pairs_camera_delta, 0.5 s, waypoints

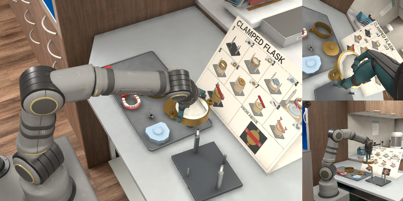R 108 30 1179, -2 72 70, 56 -57 60, 56, tips 18 -1 105, 16 26 70, 2 108 101. Base. Camera 1038, 0 -70 -72

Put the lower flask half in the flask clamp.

position x=+43 y=+72 z=-64 rotation rx=-0.3 ry=+0.5 rz=+0.4 grip=-15 thumb thumb_x=-2 thumb_y=+21 thumb_z=+0 index index_x=+0 index_y=+0 index_z=+0 middle middle_x=+2 middle_y=-20 middle_z=+7
